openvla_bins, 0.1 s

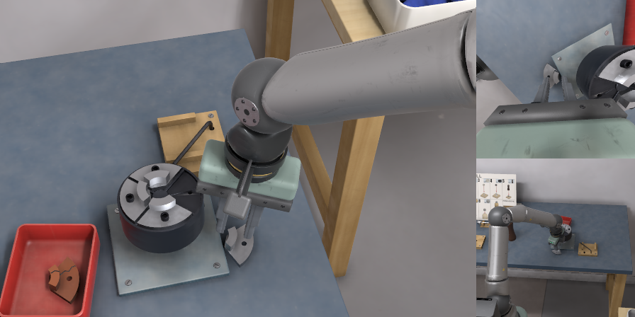R -3 83 870, -15 66 74, -98 -21 -1, 24. Camera 768, 1 -64 -77

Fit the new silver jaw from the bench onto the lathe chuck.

126 131 132 128 128 128 57
